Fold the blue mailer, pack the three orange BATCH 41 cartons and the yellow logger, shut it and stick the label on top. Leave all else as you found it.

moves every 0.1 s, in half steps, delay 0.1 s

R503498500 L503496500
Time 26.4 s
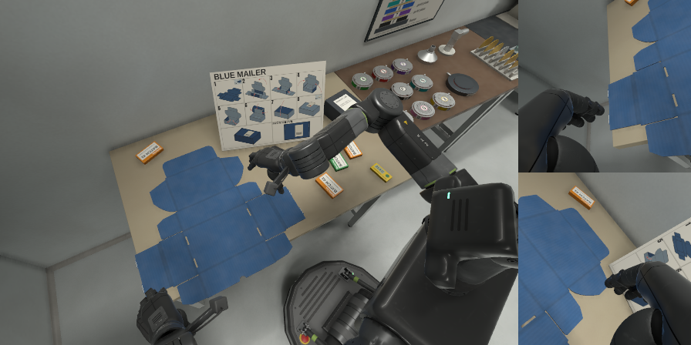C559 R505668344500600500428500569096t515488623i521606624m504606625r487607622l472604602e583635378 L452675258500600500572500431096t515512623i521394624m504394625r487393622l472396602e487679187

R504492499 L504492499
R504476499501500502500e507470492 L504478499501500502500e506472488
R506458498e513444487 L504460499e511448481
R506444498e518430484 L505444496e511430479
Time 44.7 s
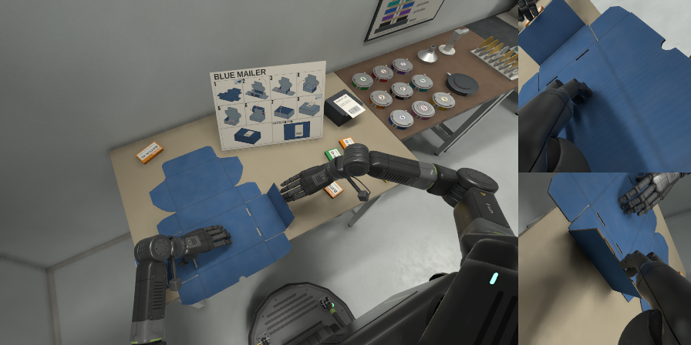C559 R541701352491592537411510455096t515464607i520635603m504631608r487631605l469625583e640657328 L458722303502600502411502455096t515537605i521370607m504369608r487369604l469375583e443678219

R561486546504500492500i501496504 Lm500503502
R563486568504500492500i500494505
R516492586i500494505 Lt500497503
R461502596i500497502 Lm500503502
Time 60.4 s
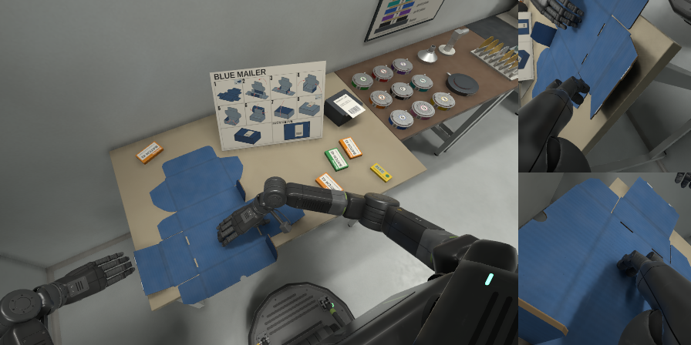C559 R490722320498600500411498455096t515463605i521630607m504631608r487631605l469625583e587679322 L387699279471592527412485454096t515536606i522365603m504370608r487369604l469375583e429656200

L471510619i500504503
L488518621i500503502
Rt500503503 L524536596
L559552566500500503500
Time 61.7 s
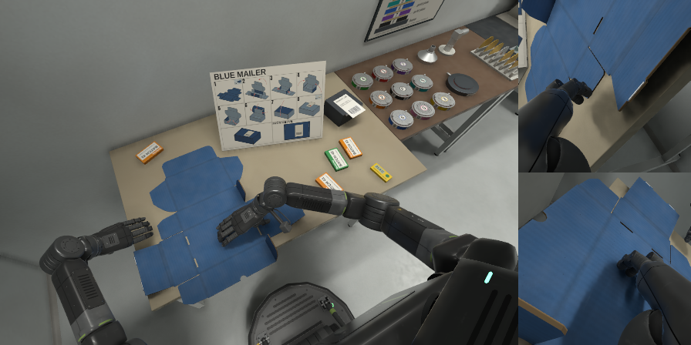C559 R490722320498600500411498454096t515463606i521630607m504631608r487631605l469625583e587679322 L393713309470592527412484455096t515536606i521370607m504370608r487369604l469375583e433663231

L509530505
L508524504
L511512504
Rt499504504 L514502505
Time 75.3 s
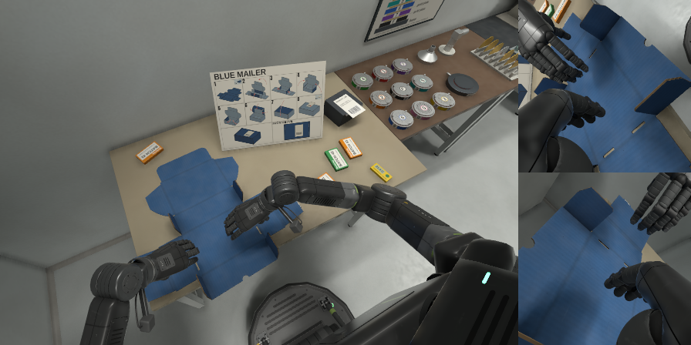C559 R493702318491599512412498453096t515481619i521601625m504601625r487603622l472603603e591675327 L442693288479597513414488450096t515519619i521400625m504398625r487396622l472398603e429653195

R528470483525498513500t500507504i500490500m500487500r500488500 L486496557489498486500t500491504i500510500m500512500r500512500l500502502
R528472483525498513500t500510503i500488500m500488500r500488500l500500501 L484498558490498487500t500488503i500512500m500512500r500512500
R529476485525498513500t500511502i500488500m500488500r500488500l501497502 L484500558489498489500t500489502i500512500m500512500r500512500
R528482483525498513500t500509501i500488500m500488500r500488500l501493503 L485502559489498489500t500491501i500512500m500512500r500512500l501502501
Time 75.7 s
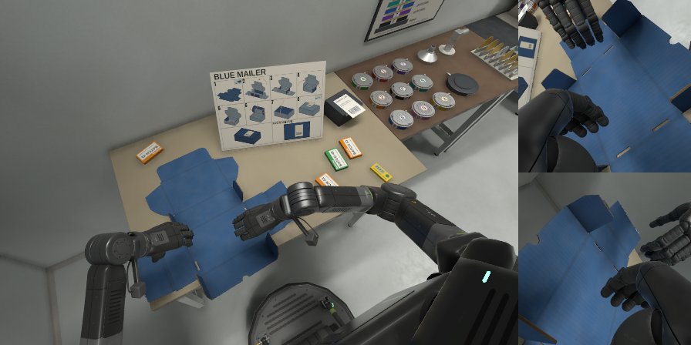C559 R498696316481594530413498451081t515491624i521588625m504585625r488586622l472598606e598675327 L439693300489599505414493450078t515507624i521414625m504413625r488411622l472401605e430660213

R528492483525498513500t500510500i500488500m500489500r500488500l501489503 L486504557489498489500t500490500i500512500m500512500r500512500l501506503e506494579
R529500485525498513500t500512500i500490500m500495500r500495500l500490502 L486506557489498489500t500489500i500505500m500505500r500510500l501508503
R529504485525498513500t500512500i500495500m500497500r500496500l500489500 L485506555490498487500t500490500i500504500m500505500r500505500l500509503
R528510483525500513500t500512500i500497500l500489500 L488508553490498487500t500490500r500503500l500510501
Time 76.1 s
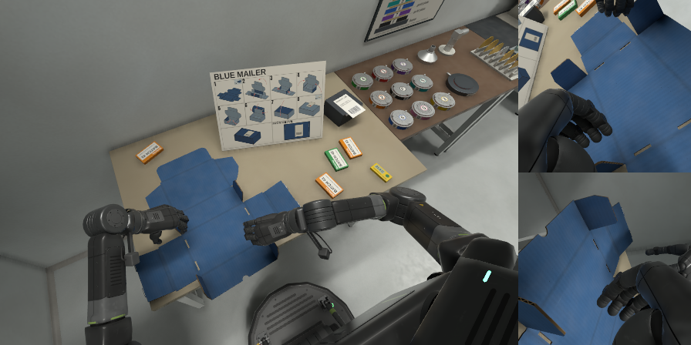C559 R503694314473586544413499450057t515503624i521575625m504574625r488575622l473586610e606677325 L436694311497600497414496450055t515495625i521426625m504425625r488424622l473407608e431660230

R526514485524500512500t500512500l500496500 L487506548490498490500t500490500m500502500l500513500
R523512487521498511500t500501500l500496500 L491506540492500493500t500490500l500511500
R520510490516498508500t501513498i500492498m500496499 L493504531495500494500t500497499i500503499m500501499l500507500
R512504493509498505500t500503500i499500500m500499500l500499500 L498500517t501489498i500508499m500504499
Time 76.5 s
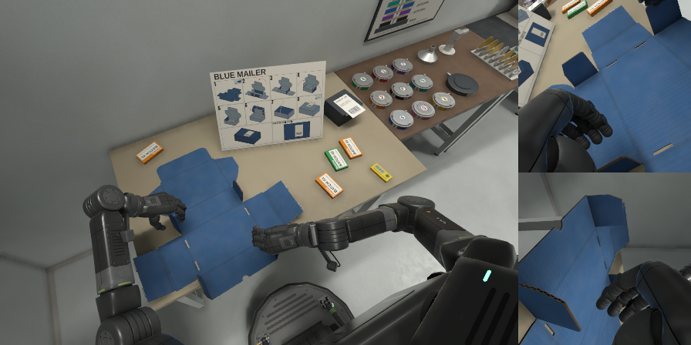C559 R507696311466574558414500449042t515516624i521572625m504573625r488573622l473577609e614681320 L434696320505599489414499449041t515483625i521427625m504428625r488427622l473422609e435657246

R506502495504500502500i500501500l500499500 L499498506t500499500i501500500m499500500
Rt500500501i500504501m500502501 L500498500498500501500t500492499i500502500m500501500
R502498499t500501500 Lt500502501i500496501m500498501
L502498499500500500500
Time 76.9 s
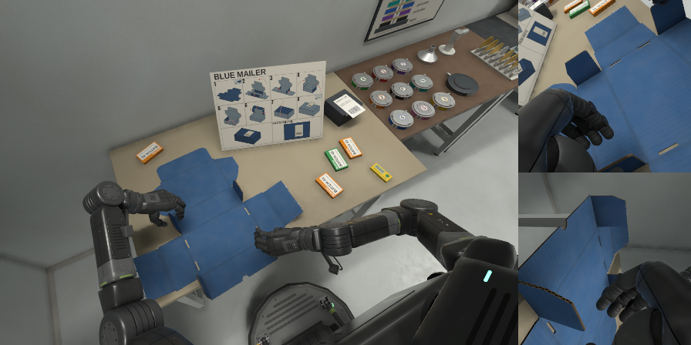C559 R509697310464571561414500449037t515520624i521571625m504572625r488573622l473575609e616682319 L433697323507599488414500449031t515476624i521431625m504429625r488427622l473425609e436656249

Li500497500
Lt500501500e489488493
Le483474491
L502496499e481470489
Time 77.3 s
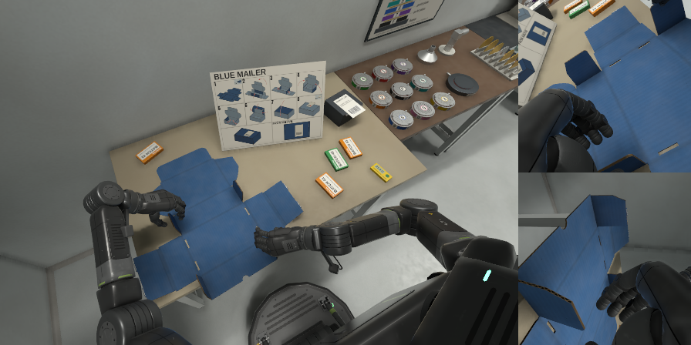C559 R509697311464571561414500449036t515521624i521572625m504572626r488573622l473574609e616682319 L433697323507599488414500449035t515479624i521428625m504428626r488427622l473425609e436655249

Le484470492
Le485470494
Le485468494
Le486470495
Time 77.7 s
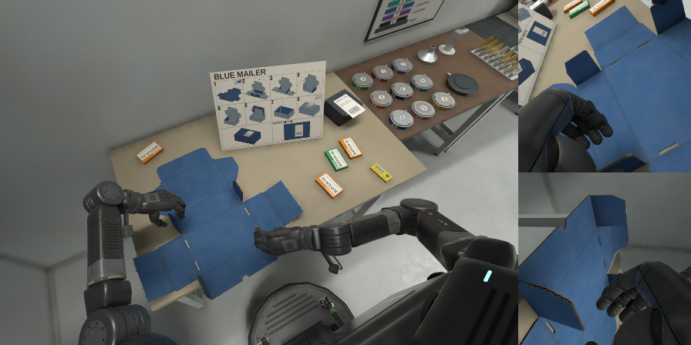C559 R509697311464571561414500449036t515521624i521572625m504572626r488573622l473574609e616682319 L433697323507599488414500449035t515479624i521428625m504428626r488427622l473425609e432649247

Le490474497
hold
hold
hold
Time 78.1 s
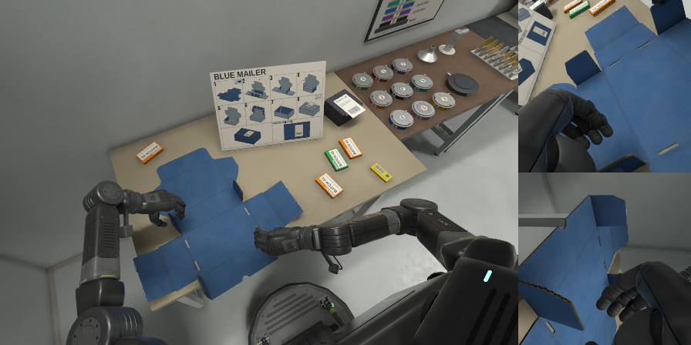C559 R509697311464571561414500449036t515521624i521572625m504572626r488573622l473574609e616682319 L433697323507599488414500449036t515479624i521428625m504428626r488427622l473425609e430644247

hold
R502512499t500504500i500496500m500496500r500496500l500497500 L503512500t500496500i500503500m500504500r500504500l500504500
R502526499t500505500i500495500m500494500r500495500l500496500 L503524500t500495500i500504500m500506500r500505500l500505500
R503532498i500495500r500495500l500495500 L502528499t500495500i500504500r500505500l500505500
R502524499501500502500t500504500i500494500m500494500r500495500l500495500 L502522499t500496500i500504500m500506500r500505500l500505500
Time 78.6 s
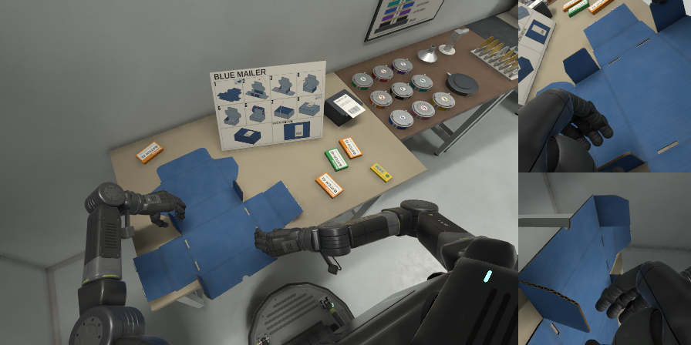C559 R508699311464571561414500449032t515523624i521570626m504570626r488571622l472573609e617683318 L433699323507599488414500449032t515477624i521429625m504430626r488429622l473427609e431645247

R502518499t500503500i500495500m500494500r500495500l500495500 L504518499t500496500i500504500m500506500r500505500l500505500
R503512500t499504500i500494500m500494500r500495500l500495500 L503514500t500496500i500504500m500506500r500505500l500505500
R503510500t499504500i500494500m500494500r500495500l500494500 L502510499t500496500i500504500m500506500r500505500l500505500
R502508499t500504500i500494500m500494500r500495500l500495500 L502506499t500496500i500504500m500506500r500505500l500505500
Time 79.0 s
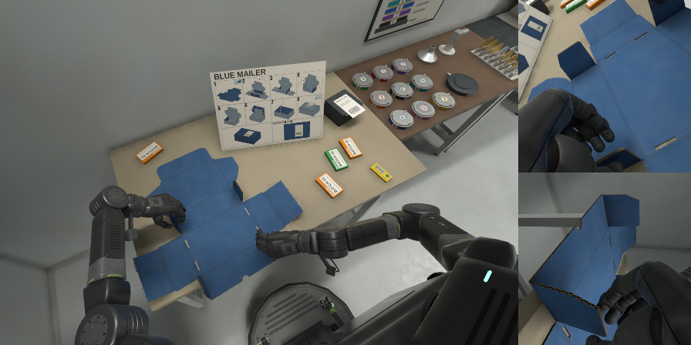C559 R508704311464571561414500449019t515528624i521562626m504562626r488564622l472566609e619684316 L433704323507599488414500449019t515471624i521435625m504439626r488437622l472435609e432647248

R503504498t500504500i500494500m500494500r500495500l500494500 L502502499t499496500i500504500m500506500r500505500l500505500
R503502498t500504500i500494499m500494499r500495500l500494500 L502502499t499496500i500505500m500506499r500505500l500505500
Rt500504500i500494499m500494499r500494500l500494500 Lt500495500i500505500m500505499r500505500l500505500
R502500499t500504500i500496500m500496500r500494500l500495500 Lt500495500i500505500r500505500l500505500
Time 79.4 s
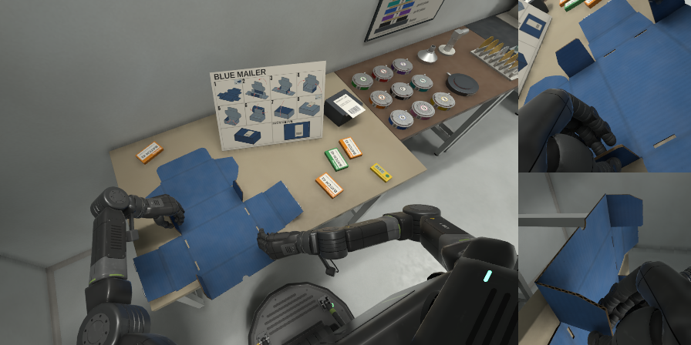C559 R508706311464571561414500449006t515533624i521555626m504554626r488557622l472558609e619684315 L433706323507599488414500449007t515466624i521440625m504446626r488443622l472441609e432648248

Rt500505500 Lt500499500i500505500m500500501r500505500l500505500
Rt500506498i500498499m500499499r500495500l501495500 Li500505500
Rt502518493i499491495m501496497r500495500l501495500 Lt500497499i500502500m500501499r500503500l500503500
Rt504528486i498485492m501492495 L502500499t502484495i500505497m500504497r500503499l500503500
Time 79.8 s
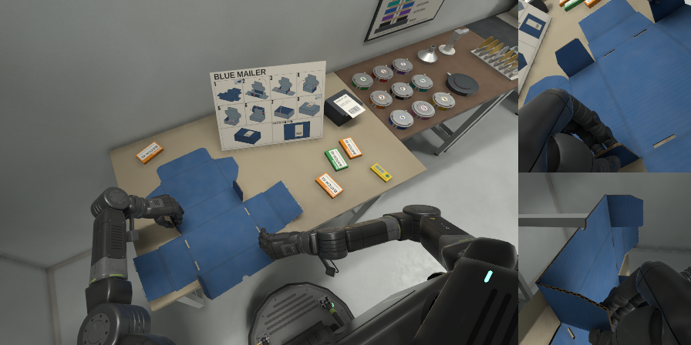C559 R508706310464571561414500449000t515536625i521552626m504551626r487551622l472553610e619684315 L433706323507599488414500449002t515464625i521446626m504447626r487448622l472447609e432648248

R502500499t504530485i498483491m501491495 Lt503472489i499511495m501507496r501504498
R502502499i500482492m501490495 L502502499t504466483i499514492m501510495r501506497
R501502502497500500500 L503502498501500502500t504468484i499514493r501507497l501502499
R501504502495500496500 L505504496504500502500t504468484l502503499
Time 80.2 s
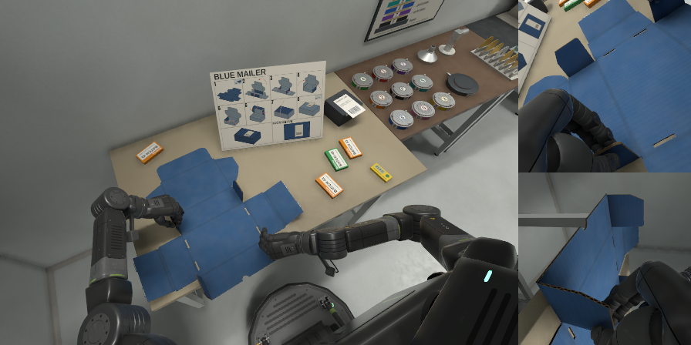C559 R508706311464570561414500449000t515539623i521551625m505551625r488547622l473549610e619684315 L433706323507599488414500449000t515461624i522449624m505448625r487448622l472449610e432648248

R501504504491502495500t503528486 L505502494506498505500
R499502508487502490500 L505502491511498507500
R495500514480500488500 L509500485519500511500
R492500519474500482500 L511500481524500514500e475498428
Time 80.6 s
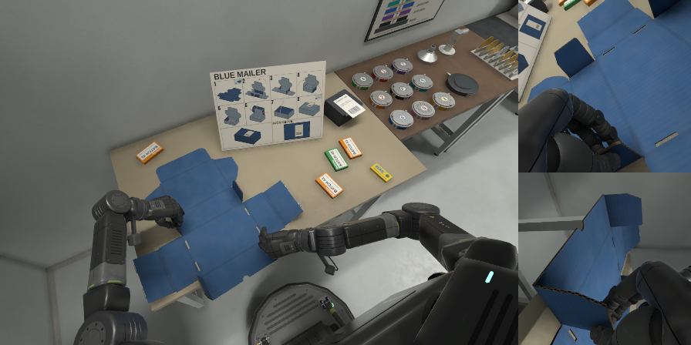C559 R508706311466575557414500449000t515539623i521551625m506551625r488547622l473549610e618683317 L433706322504600493414500449000t516461624i526450624m505449625r487449622l472451609e431648244

R491500525468500479500 L513502477528500516500
R488500527466502479500 L516502475532500518500
R488502527463502478500 L519504475535500519500t503467483i494514493r502507497l501500500
R487504528462500477500t504528486m499489494 L519506475535500519500
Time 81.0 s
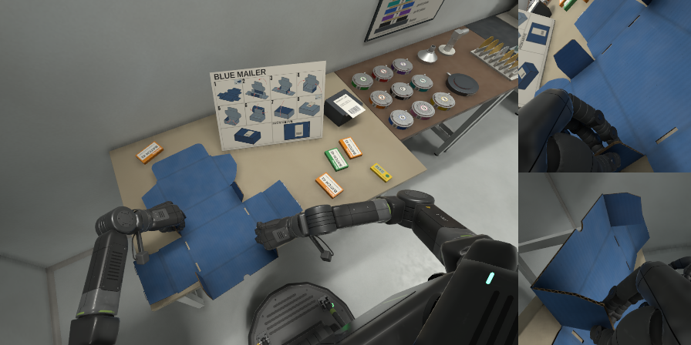C559 R506705314476589540414500449000t515539623i521551625m506551625r488547622l473549610e611677324 L435705319492599513414500449000t516461624i526450624m505449625r487450622l473452609e426648229

R487506528462500477500 L517508476533500520500
R485508529462502477500 L517510476536500520500i501514493l502501499
R485512527460502475500t505527487i498484492m498486493 L520512477536500520500
R485512527462500477500 L520514477536500520500t504470485i501515493m500510494l500501500
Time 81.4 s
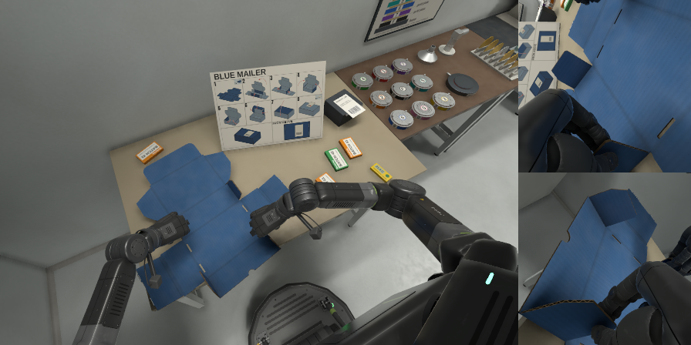C559 R504706317489598518414500449000t515540623i521550625m507554625r488547622l473549610e603672329 L437705316480592533414499449000t514460624i518448624m504449625r488450622l472451609e424647213

R488516524469500483500t506526488m497483492 L520520477534502521500i497517492l499499500
R490520523479502489500 L519524475533502520500
R492524522488502491500t507525488m497483491 L520526477524502514500
R492526519 L520526480513500507500t508470485i502515494m503511494r501508496
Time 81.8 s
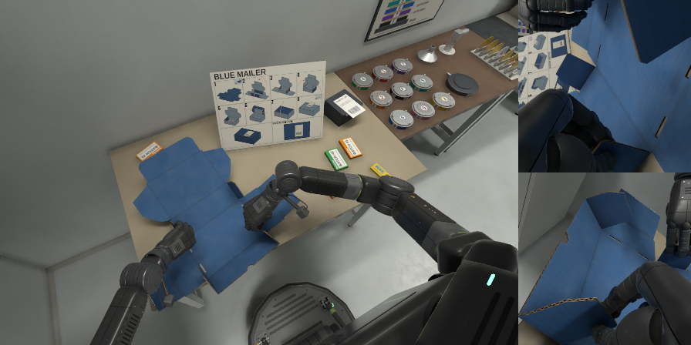C559 R500707321503600494414499449000t514540623i520550625m508554626r488547622l473549610e594670331 L440706313466574557414500449000t512460623i517447624m502448625r488449623l473451608e425646202

R494530518498500497500 L518528481505500504500
R495532516 L518532481503500500500t508469484i503515493m503509495r501506497
R497534515 L515536481500500500500
R498538514t510524489m501481489 L514542479497500500500
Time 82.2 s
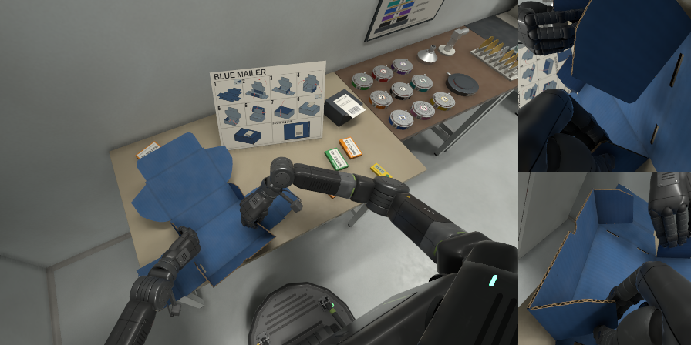C559 R498710324505599491414499449000t512541622i520550625m505556627r488547622l473549610e590670330 L442707310462566565414500449000t510460623i517447625m503448625r487449623l472451608e426646198

R499538511 L514548479496500498500
R501536507 L513552477495500496500
R501530504t513526488i499486493 L510556480491498495500
R503526500 L505552486488498494500
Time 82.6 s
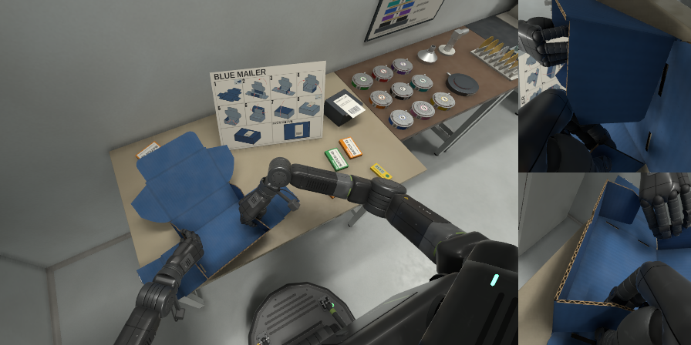C559 R497713326505599490414499449000t510540622i520549624m501556627r488547622l473549610e589670329 L444709309461562568413500450000t506461623i518448624m504449625r487449622l469449609e427647196

R503522500 L499550493487498493500
Rt515526488i498488494 L495548496
L493544498488498494500
hold
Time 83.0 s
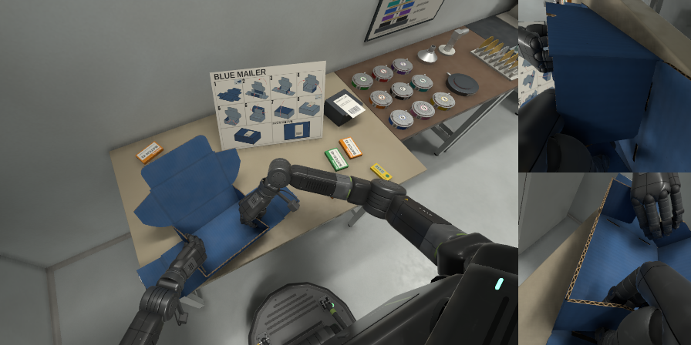C559 R497715327505599491414499449000t510540622i521548624m501556627r487547622l473549610e588671329 L446713306462565566413501450000t505458621i518445625m504447626r487448623l471447610e427648196

Rt517526488m504481488
hold
Rm503480487
Rm501479486
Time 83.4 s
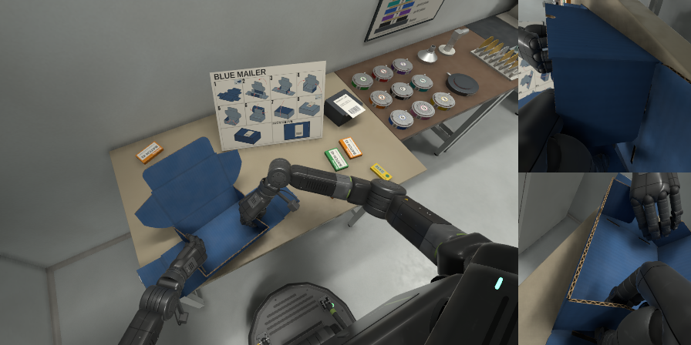C559 R497715327504599491414499449000t511540622i520549624m504556627r487547622l473549610e588671329 L446713306463566565413501450000t506457621i518444625m504446626r487448623l471447610e427648196

hold
L492536499
R504516499500496497500t517526488m501479486 L495536496493494498500
R504516502500492497500 L496536495490490497500
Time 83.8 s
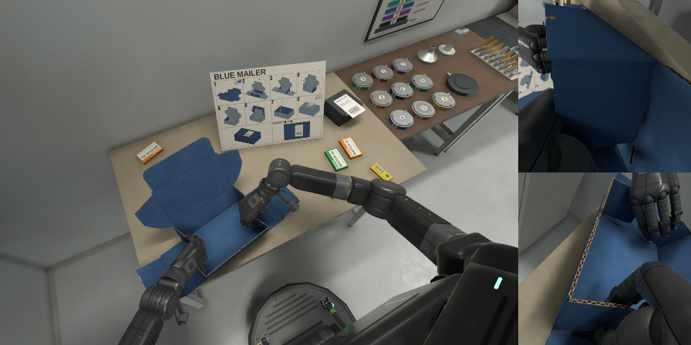C559 R497715327504599491414499449000t511540622i520549624m505555627r487547622l473549610e588671329 L446713306463566565413501450000t506457621i518444625m504446626r487448623l471447610e427648196

R504516502499490498500 L498536494492488496500
R504514502500492500500 L498532494492488496500
R504514502502492499500 L499532493493490498500
R504514502502492499500 L499530493493490498500
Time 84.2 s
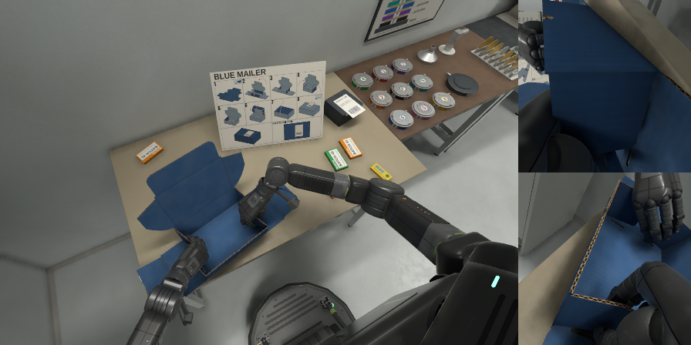C559 R497715327505599491417499444000t512540623i520549624m503555627r488546622l473549610e587670329 L447714305460568562417501445000t507457621i518444625m504446626r487448623l472447610e429653194

R502512503500492500500i499486493r499502501 L499528493493490498500
R502512503500492500500 L501526492495490496500
R502512503502492499500 L501526492495490496500
R504512502502494499500 L503526490496492498500
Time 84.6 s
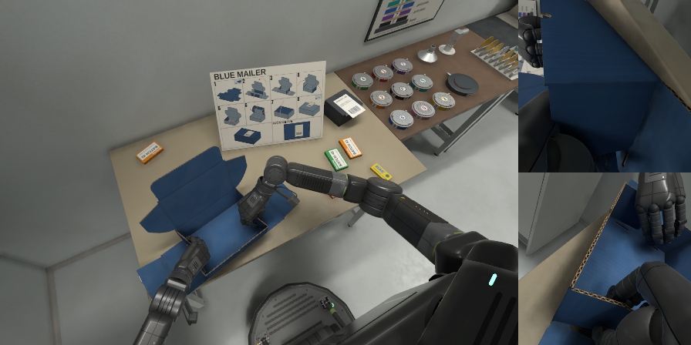C559 R497716328506599491420499440000t513540623i523549624m503554626r487546622l473549610e586670329 L447715305457569558419500441000t507457622i518444625m504446626r487448623l472448609e431656192

Rm502481488r501500499
hold
hold
L499524493498498497500
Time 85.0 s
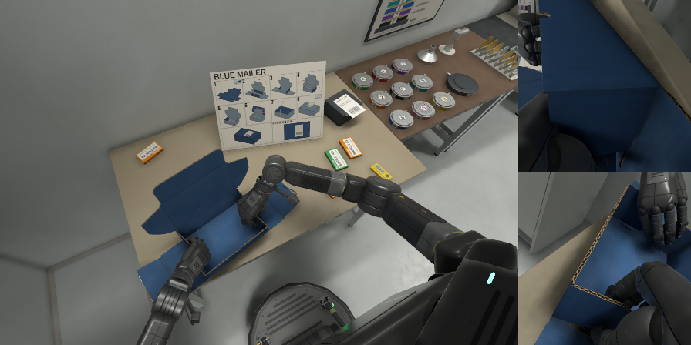C559 R497716328506599492422500438000t515539623i524549624m504553625r488547622l473549610e585669330 L447715304456570556421500438000t508458622i518445625m504447626r487448623l472448609e433658192

L501526492
L501528492496498498500
L501528492496498498500
L501530492496498498500
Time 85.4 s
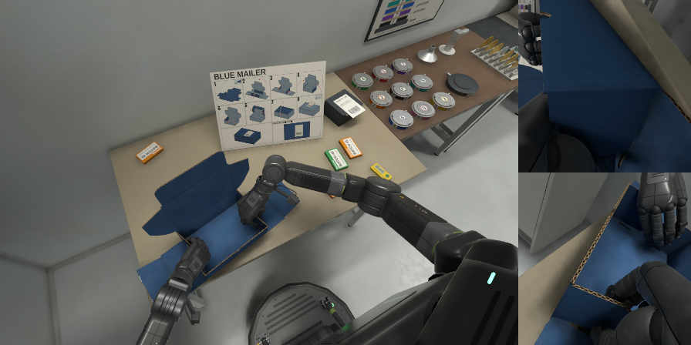C559 R497716328506599492422500438000t515539623i525549624m504553625r488548621l473549610e585669330 L448716304456571555422500438000t508458622i518445625m504447626r487448623l472448609e432658192

Ri495485492m502481487r500499500 L501530492498500497500
hold
hold
Rt514527487i498486493
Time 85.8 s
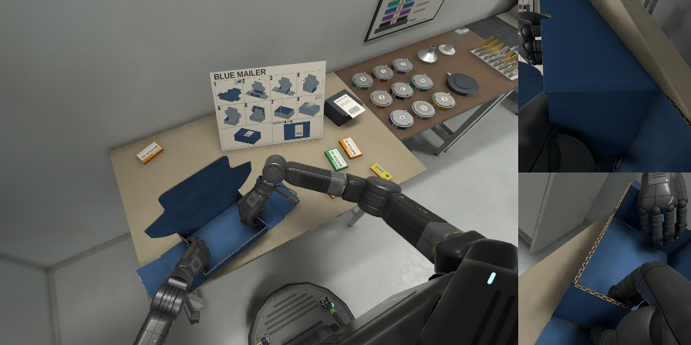C559 R497716328506599492422500438000t515539623i521550624m503553625r488547622l473549610e585669329 L448717304458573554421500438000t509458622i518445625m504447626r487449622l473449609e432657193

L499526493
hold
Rt507514495i496493497m501492496
Rt499500500i497499500m500500501
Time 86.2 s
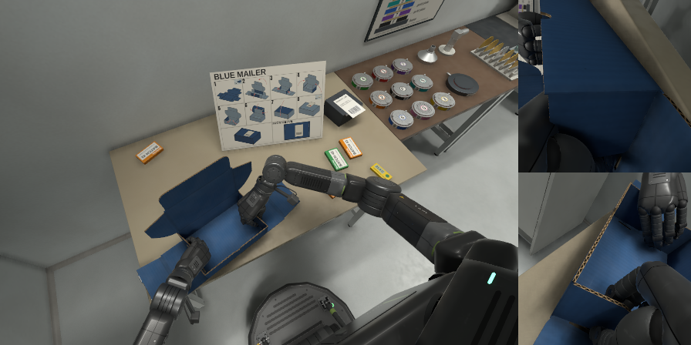C559 R497716328506600492422500438000t516538623i525549624m503552625r488547621l473549610e585669329 L448717304458573554421500438000t509458622i518445625m504447626r487449622l473449609e432657193

Rt499499500i499501500m500501500r500501500l500501500
Rt500499500i500502500m500502500r500503500l500502500
Rt500499500i500503500m500503500l500503500
Rt500498500i500503500m500503500l500504500
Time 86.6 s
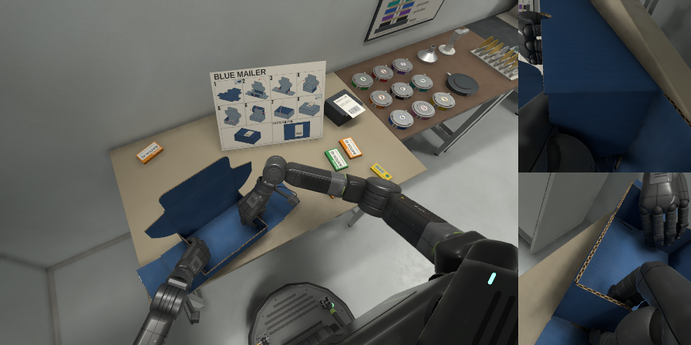C559 R497716328506600492422500438001t515536624i522550625m503553625r488547621l473549609e585669329 L448717304458573554421500438000t509458622i518445625m504447626r487449622l473449609e432657193

Rt500491500i500512501m500508500r499513501l500511501
R502504499t501486500i500518501m500515500r499522501l500520500
Rt501483501i499520501m500521501r500531499l500522500
Rt500480501i500519500m501525500r501521499l500517500
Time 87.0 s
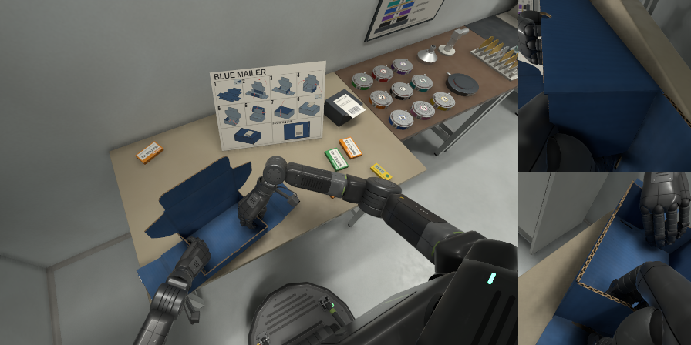C559 R498717328506600492422500438018t515528624i522562625m503560624r487560622l473562610e585670329 L448717304458573554421500438000t509458622i518445625m504447626r487449622l473449609e432657193

Rt500476500i499523499m502527499r501516500l500519499
Rt500473498i499521499m502529497r500514500l500518498
Rt501474497i499516500m502530496r500516500l500517496
Rt502479495i500513500m501530494r500515500l500513495
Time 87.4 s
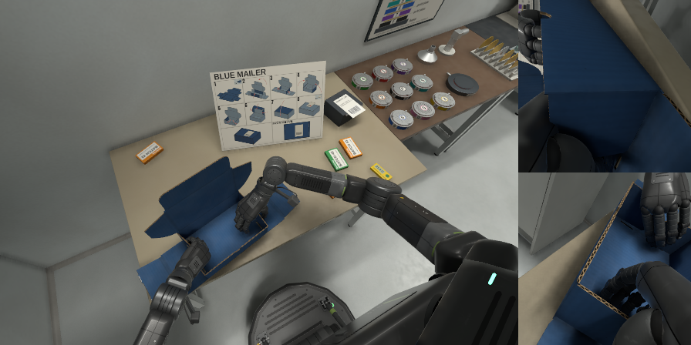C559 R498717328506600492422500438075t515501624i521590625m505592623r488586621l472588609e585670329 L448717304458573553422500438000t509458622i518445625m504447626r487449622l473449609e432657193

Rt500487496i500514498m499510500r500518499l500513493
R500496500t499491496i500515494m498504500r500516497l500515491
R500470500t502490493i500514492m498504497r500522490l499516489
R500440503t501487490i500516488m499510492r500518489l498516486
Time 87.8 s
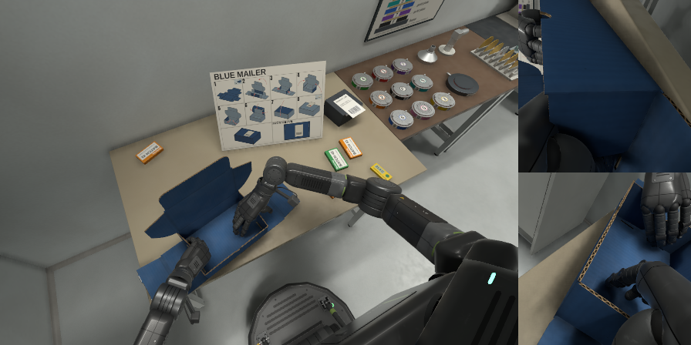C559 R498717328506599492422500438096t516480619i521609623m505615620r488608620l473605602e585670329 L448717304458573553422500438000t509458622i518445625m504447626r487449622l473449609e432657193

R504414512503500498500t498487489i500515488m500510491r500516488l497515485
R513406523508500497500t498492492i500510492r500508493
R531424547510500497500i500506494m500506495r500505495
R550452568512500496500i500503497e538460529
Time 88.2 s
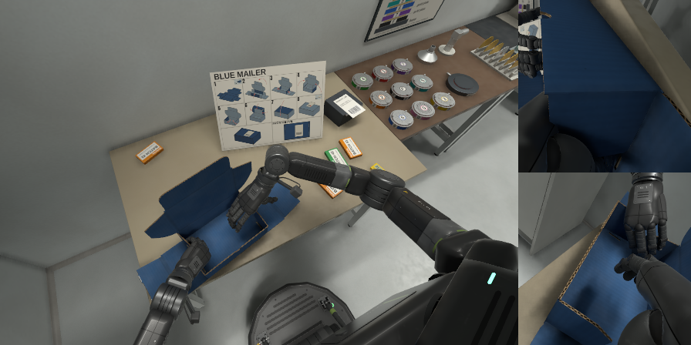C559 R499702330507600495422503438096t515465608i521626610m504626611r488629607l470623585e586664333 L448717304458573553422500438000t509458622i518445625m504447626r487449622l473449609e432657193

R563478580510500497500
R569492586509500498500
R571500584509502498500
R574500582509502498500
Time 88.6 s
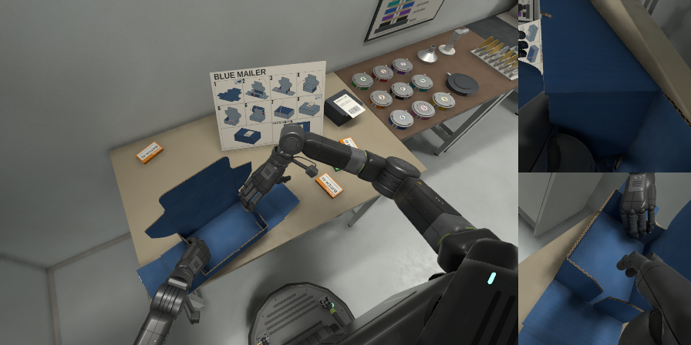C559 R511695345509600503422508438096t515464606i521629607m504630608r488631605l469625583e595657338 L448717304458573553422500438000t509458622i518445625m504447626r487449622l473449609e432657193

R576502578506500498500
R579506575505500496500
R581510574505500496500
R582516570
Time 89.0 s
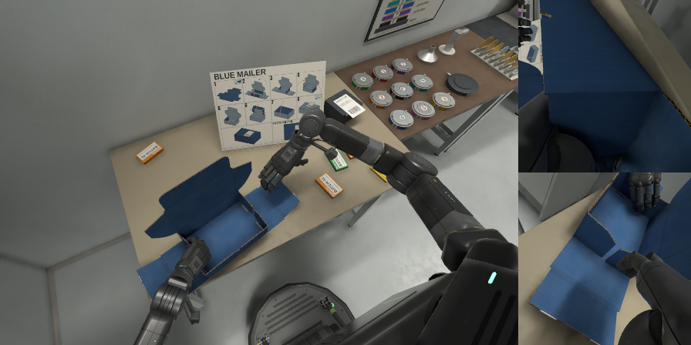C559 R527695362510599507422512439096t515464606i521629607m504630608r488631605l469625583e605655340 L448717304458573553422500438000t509458622i518445625m504447626r487449622l473449609e432657193

R576532562502500496500
R566554552
R539580530e509516493
R513594510502500499500e496526488
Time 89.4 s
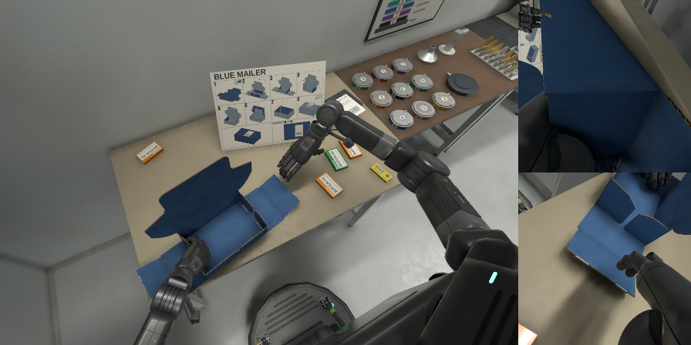C559 R543702375512599509422515439096t515464606i521629607m504630608r488631605l469625583e611655339 L448717304458573553422500438000t509458622i518445625m504447626r487449622l473449609e432657193

R484574489
R469538476
R466502476
R466484473m500505498
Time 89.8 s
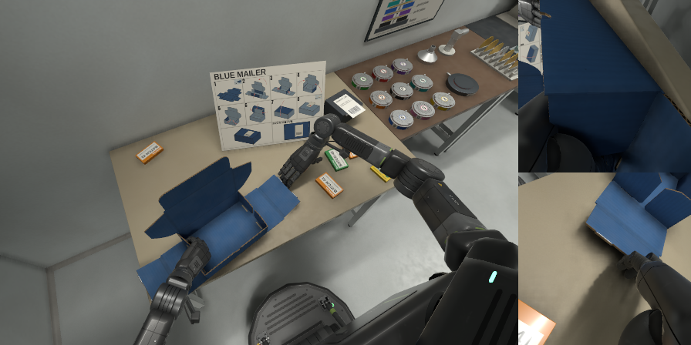C559 R544716376512599509422516440096t515464606i521629607m504627610r488630605l469625583e610659337 L448717304458573553422500438000t509458622i518445625m504447626r487449622l473449609e432657193

R465474474m500508496r500503498
R466476476m500510495r500505497
R463492473m500511494r500506496
R461510470m500513494r500506496
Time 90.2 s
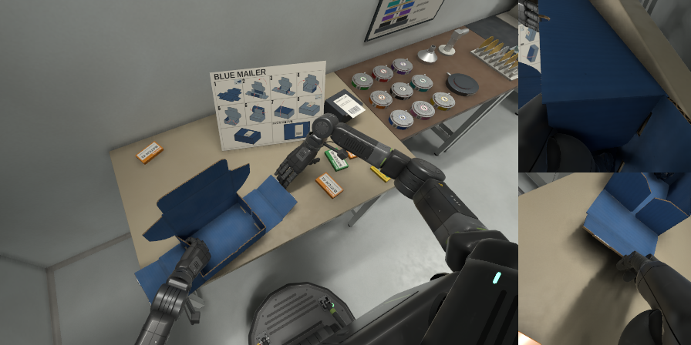C559 R540712373511599509421514441096t515464606i521629607m504623612r488627607l469625583e610659338 L448717304457573554422500438000t510458622i518445625m504448625r487451622l473450609e432657192

R460524468m500512494r500505497
R459536466
R461546467503496488500m499507497r500499500
R469514483504500495500m499502499r500497501 L503524498497500500500
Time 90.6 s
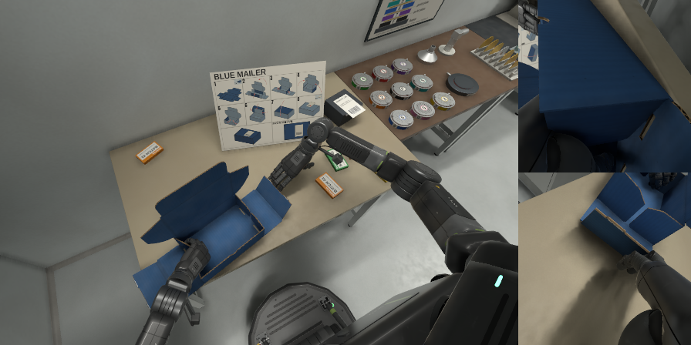C559 R533714366509599507421511439096t515464606i521629607m504636605r488634603l469625583e607661336 L447717303457572554422501437000t510458622i518444625m504448625r488452621l473451608e432657192

R476496483498500501500m499500501
R481482485495500504500m500498501r500499501
R476472483495498506500m500499500
R472470481495498506500m500500499
